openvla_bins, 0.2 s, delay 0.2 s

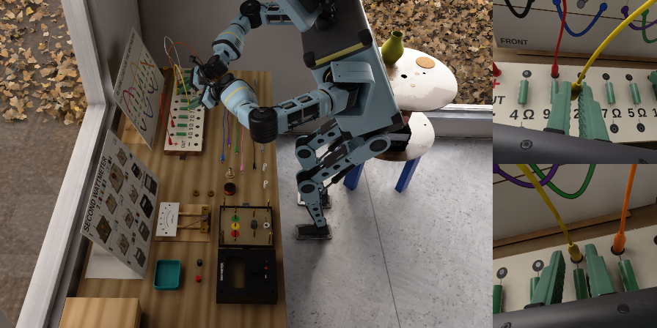R -289 -331 2123, -81 40 42, -1 -73 68, 24. L -221 -238 1941, -79 30 54, 19 -72 67, 10. Base. Camera 1420, 4 -67 -74

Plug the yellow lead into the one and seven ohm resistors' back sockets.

158 106 120 129 124 123 56 122 119 135 128 127 128 0 128 128 128
